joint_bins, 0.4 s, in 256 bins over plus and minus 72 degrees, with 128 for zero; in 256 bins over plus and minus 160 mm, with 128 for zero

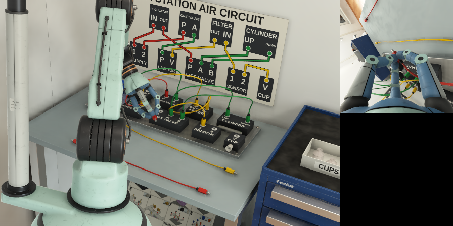R joints -19 31 100 -34 77 16, 396 8 106, -27 -64 -72, 85 20 -49, 1, tips 0 -4 141, 11 2 144, -11 2 144. Torso joints 261. Base. Camera -994 -445 934, 84 24 -49, 30 -95 6

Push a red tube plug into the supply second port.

116 127 119 120 122 179 23 128 128 128 128 128 128 128 128 128 128 128 128 128
